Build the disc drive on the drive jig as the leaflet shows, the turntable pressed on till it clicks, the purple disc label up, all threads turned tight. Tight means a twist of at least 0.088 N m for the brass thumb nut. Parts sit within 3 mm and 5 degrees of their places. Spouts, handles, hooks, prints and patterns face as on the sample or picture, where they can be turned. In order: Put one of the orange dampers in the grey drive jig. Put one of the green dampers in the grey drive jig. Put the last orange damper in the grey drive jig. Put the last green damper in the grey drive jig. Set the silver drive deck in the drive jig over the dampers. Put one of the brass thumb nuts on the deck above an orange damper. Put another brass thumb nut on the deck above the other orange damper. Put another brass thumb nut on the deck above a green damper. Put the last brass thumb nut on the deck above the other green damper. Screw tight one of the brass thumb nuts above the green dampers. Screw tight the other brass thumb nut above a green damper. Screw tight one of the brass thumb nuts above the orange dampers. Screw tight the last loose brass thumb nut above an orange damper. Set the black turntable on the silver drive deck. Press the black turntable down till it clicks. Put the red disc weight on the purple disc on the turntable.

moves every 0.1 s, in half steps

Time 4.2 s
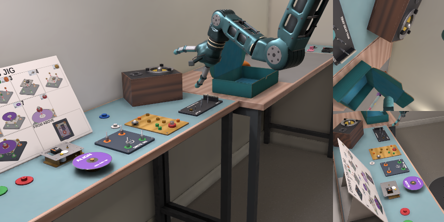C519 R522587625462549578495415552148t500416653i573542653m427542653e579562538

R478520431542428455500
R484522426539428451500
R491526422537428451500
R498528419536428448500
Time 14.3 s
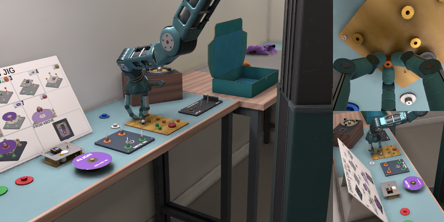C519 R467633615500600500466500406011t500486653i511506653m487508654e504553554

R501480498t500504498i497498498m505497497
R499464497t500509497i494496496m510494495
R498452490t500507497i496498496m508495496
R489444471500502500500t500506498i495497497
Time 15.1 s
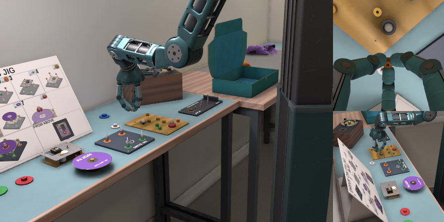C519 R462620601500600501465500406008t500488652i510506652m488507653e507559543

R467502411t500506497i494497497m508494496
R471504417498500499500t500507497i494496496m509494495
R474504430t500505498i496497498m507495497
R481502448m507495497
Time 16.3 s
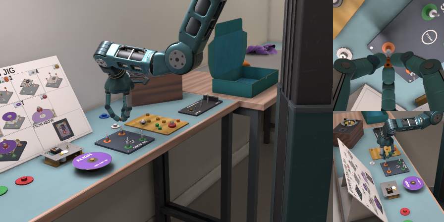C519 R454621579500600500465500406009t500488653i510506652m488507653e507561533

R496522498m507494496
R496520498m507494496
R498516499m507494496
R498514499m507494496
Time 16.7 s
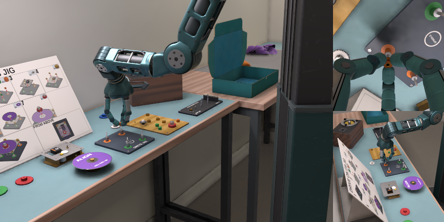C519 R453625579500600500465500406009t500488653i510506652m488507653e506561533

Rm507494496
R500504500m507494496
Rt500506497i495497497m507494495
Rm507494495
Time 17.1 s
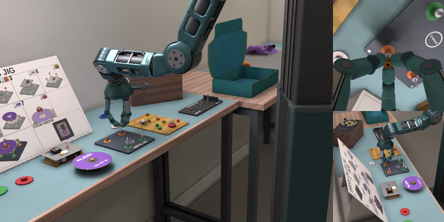C519 R453626579500600500465500406009t500488653i510506652m488507653e506561533

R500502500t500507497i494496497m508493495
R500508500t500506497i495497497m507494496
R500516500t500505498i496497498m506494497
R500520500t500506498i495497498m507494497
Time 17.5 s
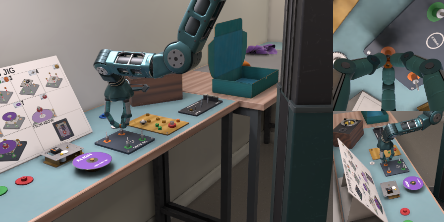C519 R453628579500600500465500406009t500488652i510506652m488507652e506561534

R500520500t500507497i494496497m508493496
R500514500m509492495
Rm509492495
Rm508492495
Rm508492495
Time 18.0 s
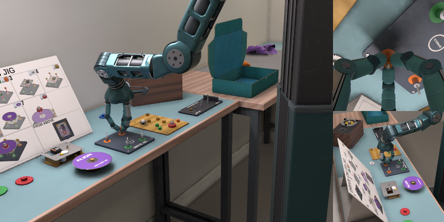C519 R453630579500600500465500406008t500488652i510506652m488507653e505560534

Rt500505497i495497497m506494496
R500502500t500502499i498499499m502498499
R500498500t500499500i501500500m499500500
Rt500499500i501501500m499501500
R500496500t500498500i502501500m499501500
R500486500t500498500i502501500m498501500
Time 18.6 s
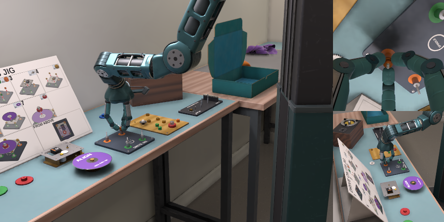C519 R454629579500600500465500406013t500486653i512507652m486508653e506561534

R500472500t500494500i505503500m495503500
R500464500m496502500
R500464500i504502500
R500476500
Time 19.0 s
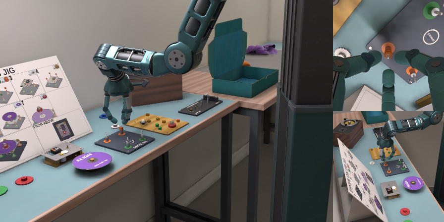C519 R453622579500600500465500406023t500480653i516510652m482510653e506561533

hold
hold
hold
R509498500505500504500
R522494501510502507500
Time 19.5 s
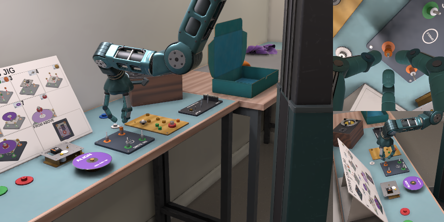C519 R453622579500600500465500406023t500480653i517510652m482510653e507561533

R543490501517502512500
R557486503521502516500
R580488502526504520500
R593490506526506520500
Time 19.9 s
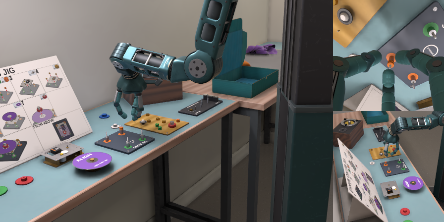C519 R465619580489598515463510408023t500480653i517510652m482510653e523567525

R598500510518506514500
R589514515505506504500
R567526521490504493500
R542530525479502484500
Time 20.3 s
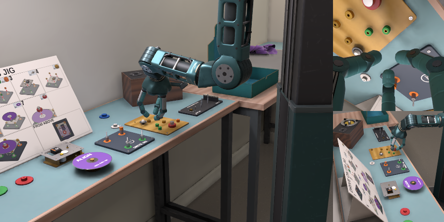C519 R483621583485597520459512410024t500480653i517510652m482510653e538569518

R521526522477502483500
R512522518480502485500
R508516512486502487500
R505510509487500490500
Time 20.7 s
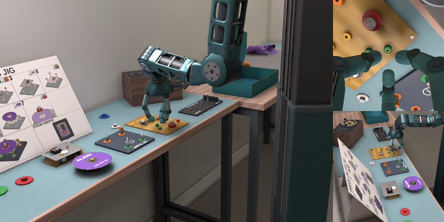C519 R486626587495600506459504409024t500480653i517510652m482510653e531568523

R504508506490500493500
R503506508492500494500
R500506504
hold
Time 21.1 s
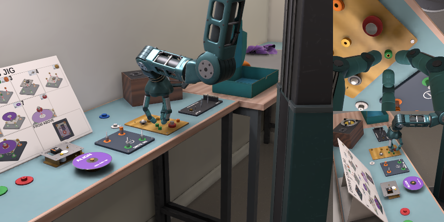C519 R487627588500600500459500409024t500480653i517510652m482510653e528567527

hold
hold
R501512498
R501526498498500499500
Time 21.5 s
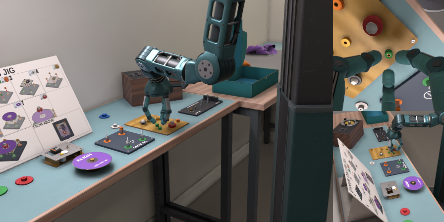C519 R487628588499600500459500409024t500480653i517510652m482510653e528567527

R501530498
R500526500
hold
R500506500
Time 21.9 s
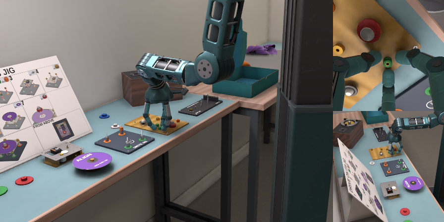C519 R487633587500600499459499409024t500480653i517510652m482510653e528567527

hold
hold
Rt500503500i498499501m503498500
R499502502t500506500i496498501m505497500
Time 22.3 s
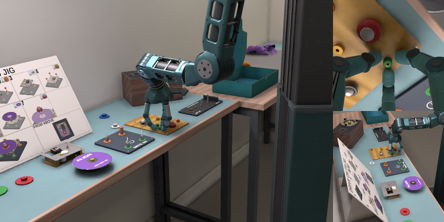C519 R487633587500600499459500409021t500482653i517510653m483510653e528567527

Ri496497500m505497500
Rt500506500i494497500m506497500
Rt500506500i494497500m506497500
Rt500506500i495497500m506497500
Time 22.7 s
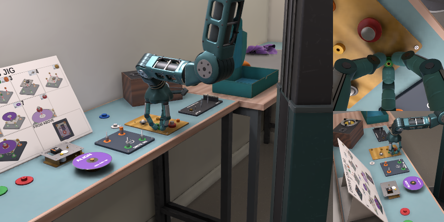C519 R487633588500600500459500409010t500488654i512507654m488507654e527567527

Rt500503498i496498497m504498497
R503502499501500498500t500506496i492495494m508495494
R503494499t500507495i490494493m510494493
R500480500i491495495
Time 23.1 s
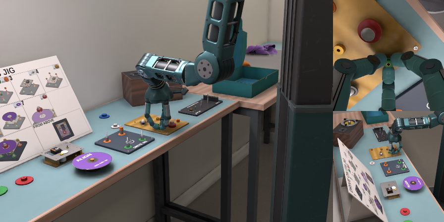C519 R487632588500600500459500409008t500488652i511506652m489507653e528567527

R498464499
R496454494
R484448476
R471450457
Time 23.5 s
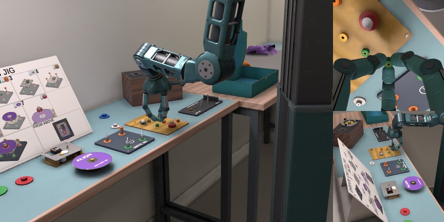C519 R485623584500600500459500409008t500488652i511506652m489507653e528568526

R457464438
R452484429
R454498430
R460502441
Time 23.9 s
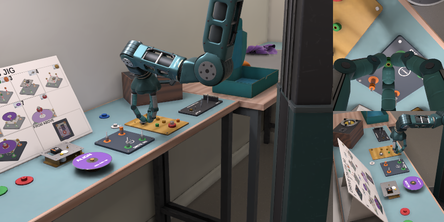C519 R476620571501600501459501409008t500488652i511506652m489507653e527568524

R471502457
R480502472
R489502484
hold
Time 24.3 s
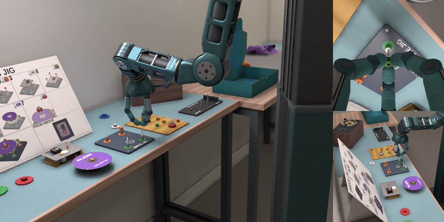C519 R472620566501600500459501409008t500488652i511506652m489507653e525567523

hold
R502500501
hold
hold
R500510500
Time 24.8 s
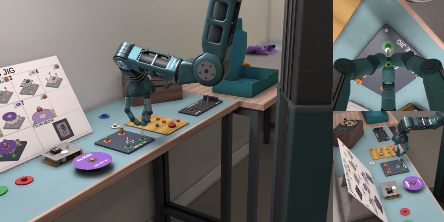C519 R472620565500600500459500409008t500488652i511506652m489507653e525567523

R499518502
R499522502
R499518502
R500516500
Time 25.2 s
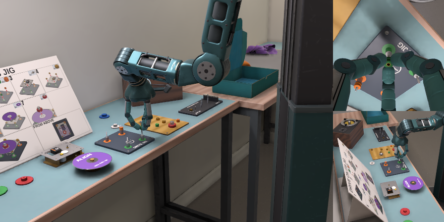C519 R472624566500600500459500409008t500488652i511506652m489507653e525567523

R500514500
Ri492496496m509494495
hold
hold
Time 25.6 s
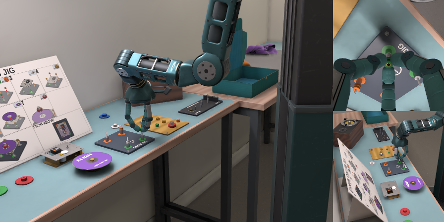C519 R472626566500600500459500409008t500488652i511506652m489507653e525567523

R500510500
R500516500
R500520500
R500520500
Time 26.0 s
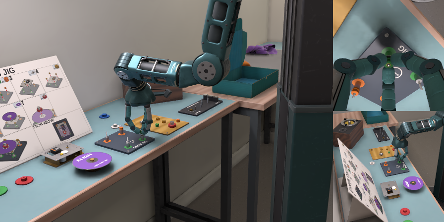C519 R472628566500600500459500409008t500488652i511506652m489507653e525567523

hold
R500508500
hold
hold
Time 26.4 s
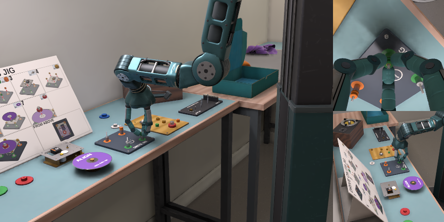C519 R472629566500600500459500409008t500488652i511506652m489507653e525567523

R502500501t500505498i494497497m507495496
R502498501t500502499i498499499m502498499
R500498500t500499500i501500500m499500500
R500496500t500499500i501501500
R500484500t500498500i502501500m499501500
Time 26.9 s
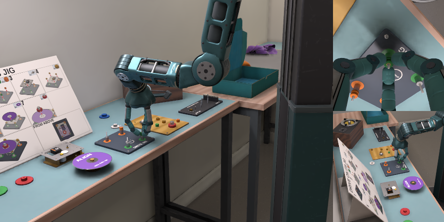C519 R472629566501600500459500409011t500487653i512507653m487507653e525567523

R500472500t500498500i502501500m498501500
R500464500t500494500i505503500m496503500
R500464500
R500476500
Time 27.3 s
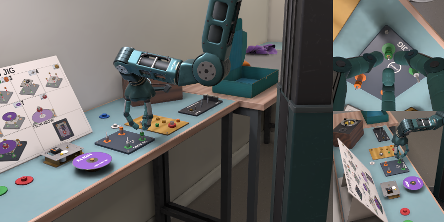C519 R472623566500600500459500409020t500482652i516509652m484509653e525567523

Rm499501499
Rt500499500
R500500500
R502500501
R508496508504502502500
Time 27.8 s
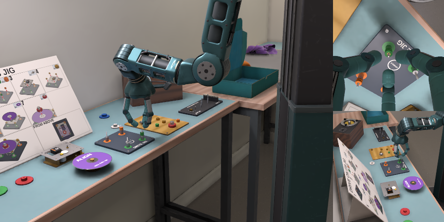C519 R472621566500600500459500409023t500480652i517510653m483510652e525567523

R517494516509504504500
R529490528515506506500
R544488539520510509500
R557486553526514511500
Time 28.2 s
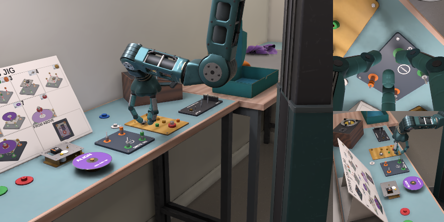C519 R476620570497600507456505410023t500480652i517510653m483510652e531568521

R569486563529516515500
R573490569527516514500
R574498571521516511500
R569510576508516506500
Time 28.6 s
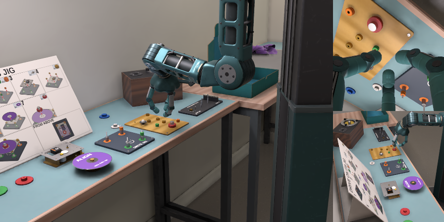C519 R492618585489596527444517419023t500480652i517510653m483510652e540568516

R562522577495516502500
R545528572482512496500
R530530561474508491500
R516524548472506490500
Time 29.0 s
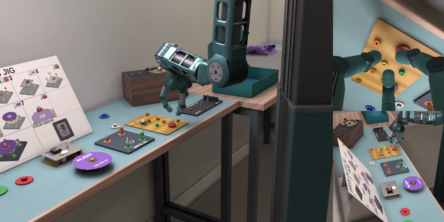C519 R502623599493598518437509423023t500480652i517510653m483510652e534568522

R509518534476504490500
R504514521482504492500
R503510514487502494500
R502508512491502496500
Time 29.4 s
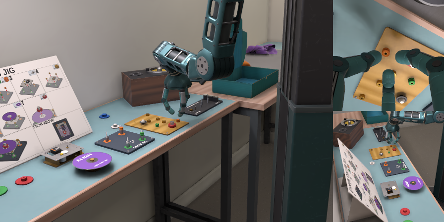C519 R503626605498600504436502424023t500480652i517510653m483510652e528567533

R502506510493500497500
R501504507494500498500
hold
hold
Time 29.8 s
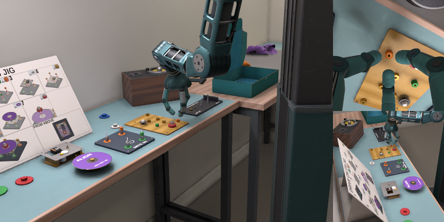C519 R504627606500600500436500424023t500480652i517510653m483510652e527566536

hold
hold
R499514497
R497528497
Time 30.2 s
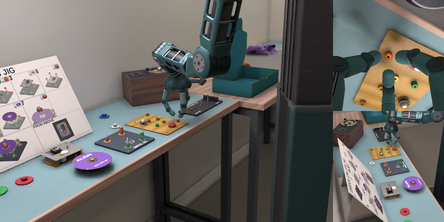C519 R504628606500600500435500424023t500480652i517510653m483510652e527566536

R496532498
R498526499
R500516500
hold
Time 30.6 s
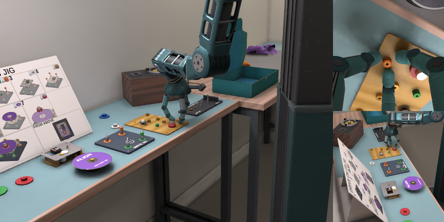C519 R503634605500600500436500424023t500480652i517510653m483510652e526566537

hold
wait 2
R499500502t500503500i497499500m502499500
R501502503t500505500i496497500m504498500
Rt500505500
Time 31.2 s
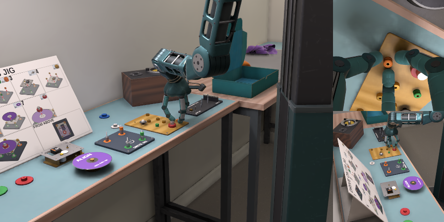C519 R503634606500600500436500424019t500483653i515509653m484509652e526565537

Rt500505500i495497500m504498500
Rt500500499i495497500m504498500
Rt500499500i495497500m504498501
Rt500501500i499499500m501500500
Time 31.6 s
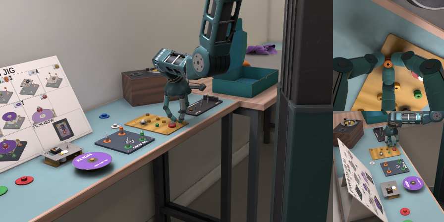C519 R504633606500600500435500424012t500484652i511506653m487507653e526565537

R498500499t500505498i495497497m504498497
R498492499t500509497i491495495m508495495
R498478499t500507497i492495495
R496458498t500505498
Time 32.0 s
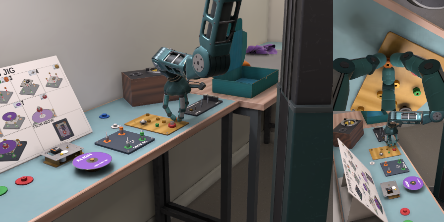C519 R503632606500600500436500424008t500488652i510506652m488507652e526566536

R491444492
R468444477
R444452463500498500500
R426470450500496500500
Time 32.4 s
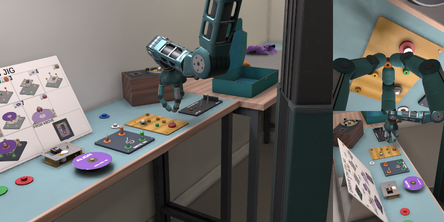C519 R499622603500600500436500423008t500488652i510506652m488507652e525566535

R417486444500494500500
R416498444
R416502444497496501500
R416502444497496501500
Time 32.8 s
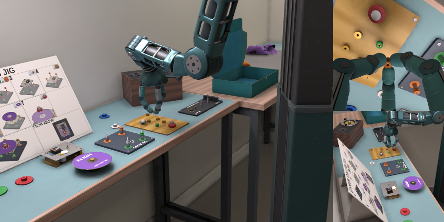C519 R483619592500600501438501422008t500488652i510506652m488507652e520565533

R416502444499496502500
R416502444500496500500
R416502444500496500500
R414502443
